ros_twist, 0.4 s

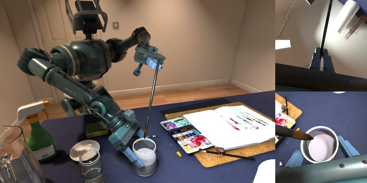R 668 -371 814, 69 13 -71, 17 -98 -1, 82. L 640 -242 1072, 69 -72 -9, 66 67 -33, 7. Camera 884 -707 1207, -53 75 -40, 83 56 -4

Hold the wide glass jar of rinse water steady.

right_twist: {linear: {x: 0.000, y: 0.000, z: 0.000}, angular: {x: 0.00, y: 0.00, z: 0.00}}
right_gripper: {position: 0.072}
left_twist: {linear: {x: 0.003, y: -0.027, z: -0.087}, angular: {x: 0.00, y: 0.00, z: 0.00}}
left_gripper: {position: 0.000}
